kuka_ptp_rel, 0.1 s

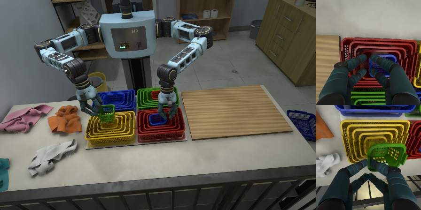R joints 94 42 -87 90 89 -82 -42, 564 -168 191, 20 12 -97, 0 99 12, 0, tips 19 -7 131, 19 8 131, -19 5 130, -19 -6 130. L joints 99 39 -104 89 -91 72 -37, 565 170 126, 20 -3 -98, 3 -100 4, 7, tips 19 12 131, 19 -11 131, -19 -12 131, -19 11 131. Torso joints 670. Base. Camera 1191 114 806, -72 2 -70, 7 100 -5

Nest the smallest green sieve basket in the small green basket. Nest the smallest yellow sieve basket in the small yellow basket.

L: PTP_REL {A1 -0.66, A2 -0.35, A3 -0.44, A4 0.29, A5 -0.75, A6 -0.65, A7 1.82}
L: GRIP(7.4)
